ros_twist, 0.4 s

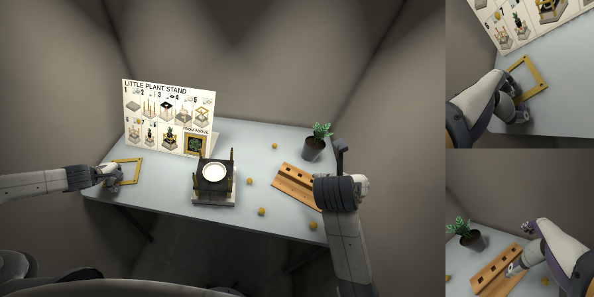R 498 -270 993, 64 6 -76, 9 -100 0, 96, tips 15 -12 123, 21 106 124, 4 106 125, -13 107 122, -28 104 102. L 431 501 834, 0 0 -100, -95 -31 0, 19, tips 17 -23 106, 17 -71 107, 6 -43 74, -10 -40 66, -21 -39 59. Base. Camera 127 15 1479, 65 13 -75, 19 -98 0

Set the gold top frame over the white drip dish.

right_twist: {linear: {x: -0.001, y: -0.001, z: 0.000}, angular: {x: 0.00, y: 0.00, z: 0.00}}
right_gripper: {position: 0.096}
right_thumb: {thumb_x: 0.000, thumb_y: 0.000, thumb_z: 0.000}
right_index: {index_x: 0.000, index_y: 0.000, index_z: 0.000}
right_middle: {middle_x: 0.000, middle_y: 0.000, middle_z: 0.000}
right_ring: {ring_x: 0.000, ring_y: 0.000, ring_z: 0.000}
right_little: {little_x: 0.000, little_y: 0.000, little_z: 0.000}
left_twist: {linear: {x: 0.001, y: -0.001, z: -0.040}, angular: {x: 0.00, y: 0.00, z: 0.00}}
left_gripper: {position: 0.019}
left_thumb: {thumb_x: 0.000, thumb_y: 0.000, thumb_z: 0.000}
left_index: {index_x: 0.000, index_y: 0.000, index_z: 0.000}
left_middle: {middle_x: 0.000, middle_y: 0.000, middle_z: 0.000}
left_ring: {ring_x: 0.000, ring_y: 0.000, ring_z: 0.000}
left_little: {little_x: 0.000, little_y: 0.000, little_z: 0.000}
cmd_vel: {linear: {x: 0.000, y: 0.000}, angular: {z: 0.000}}
